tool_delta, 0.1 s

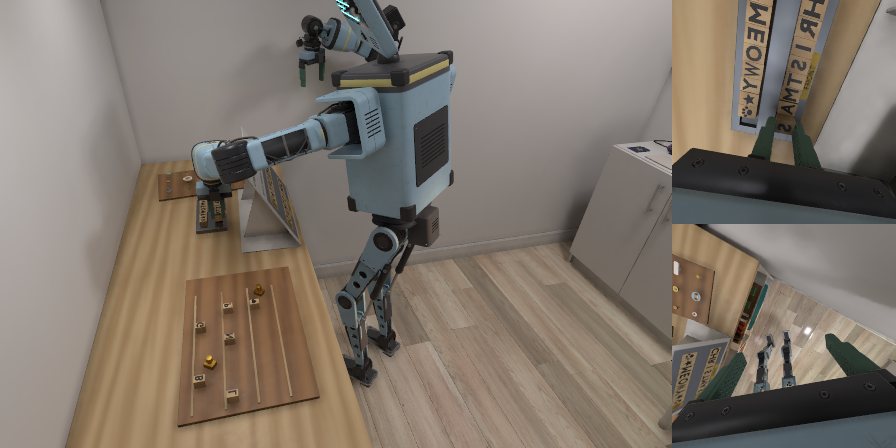R -86 493 1794, 0 100 0, 59 0 81, 110. L -390 802 1243, 0 100 -1, 97 0 25, 24. Base. Camera 849, 1 56 83, 100 -2 0

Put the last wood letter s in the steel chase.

R500500500 L500499505500500500494 B500500500
